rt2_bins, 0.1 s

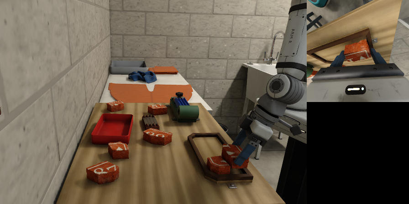R 500 139 70, 32 -26 -91, 62 79 -1, 80. Base. Camera 1018 586 436, -44 -84 -32, -89 45 3

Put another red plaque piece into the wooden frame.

0 129 128 123 128 128 128 98 128 128 128
